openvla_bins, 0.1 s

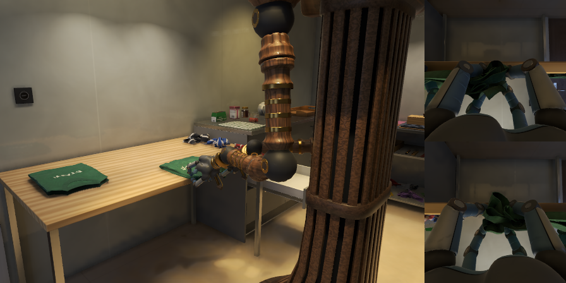R 36 145 1654, -60 40 69, -77 -52 -37, 45, tips 0 -34 177, 31 0 176, 0 31 176, -31 0 176. L -93 176 1522, -60 41 69, -22 75 -63, 18, tips 0 22 171, 16 2 169, -2 -16 169, -14 0 168. Base. Camera 1319, 0 -98 -22

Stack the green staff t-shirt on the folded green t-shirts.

128 128 128 125 129 125 66 128 130 127 125 128 127 128 124 127 131 128 127 128 128 128 125 129 125 5 128 129 130 129 128 129 128 127 129 127 128 129 128 128 128
